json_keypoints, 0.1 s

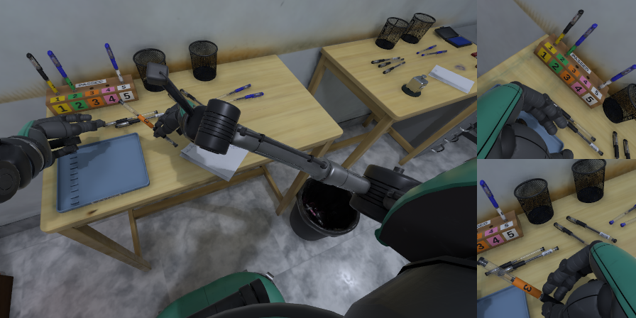R 505 -30 854, 32 65 -69, 81 -56 -15, 7, tips 15 35 125, 24 56 126, 6 57 126, -10 41 62, -22 39 56. L 540 95 883, 47 -77 -44, -70 -63 35, 24, tips 15 -27 125, 23 -66 125, 6 -66 126, -10 -40 66, -21 -39 59. Base. Head -24 46. Camera 152 -33 1227, 49 -28 -83, -40 -91 8
{"right": {"points": [466.1, -108.5, 936.8, 494.1, -23.0, 856.3, 515.7, -37.9, 852.3], "thumb": [14.9, 34.9, 125.0], "index": [24.2, 56.0, 126.0], "middle": [6.1, 56.8, 125.6], "ring": [-9.5, 41.3, 61.7], "little": [-21.5, 39.4, 55.8]}, "left": {"points": [483.9, 187.3, 935.6, 525.2, 81.6, 890.8, 555.8, 109.2, 875.4], "thumb": [14.8, -27.2, 124.8], "index": [23.4, -66.0, 125.3], "middle": [6.2, -66.5, 125.8], "ring": [-10.0, -40.1, 65.6], "little": [-21.3, -38.7, 59.4]}, "base": [0.0, 0.0, 0.000], "head": [-0.418, 0.805]}

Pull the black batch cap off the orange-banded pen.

{"right": {"points": [462.6, -145.5, 930.5, 506.3, -55.1, 864.1, 521.0, -67.9, 859.3], "thumb": [15.7, 40.1, 123.6], "index": [23.6, 53.4, 125.1], "middle": [6.0, 55.7, 124.8], "ring": [-9.6, 41.0, 62.1], "little": [-20.9, 39.2, 56.1]}, "left": {"points": [474.5, 144.5, 916.9, 507.5, 32.3, 882.2, 539.9, 56.2, 863.9], "thumb": [15.0, -27.3, 124.8], "ring": [-10.0, -40.1, 65.8], "little": [-21.1, -38.7, 59.4]}, "head": [-0.417, 0.803]}
